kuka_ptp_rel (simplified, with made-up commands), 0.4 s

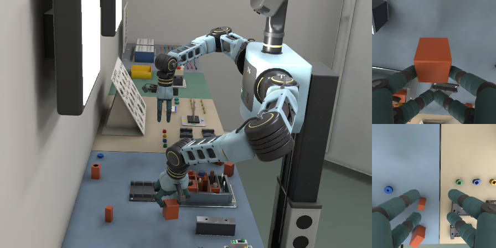R joints 109 80 -122 124 -94 78 -47, 379 -321 1051, 0 0 -100, 0 -100 0, 37, tips 19 -27 131, 19 27 131, -19 27 131, -19 -27 131. L joints 88 76 -120 125 -95 41 59, 369 202 976, 11 -43 -90, 97 25 0, 33, tips 18 23 131, 19 -26 131, -19 -6 126, -19 6 126. Torso joints 843. Base. Camera 436 1490 1722, -8 -93 -36, -100 6 6

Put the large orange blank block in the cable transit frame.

R: PTP_REL {A1 -0.04, A2 -0.16, A3 0.00, A4 -0.18, A5 0.07, A6 -0.06, A7 -0.04}
R: GRIP(37.0)
L: PTP_REL {A1 1.53, A2 -4.13, A3 3.75, A4 2.00, A5 9.57, A6 9.06, A7 -18.94}
L: GRIP(18.1)
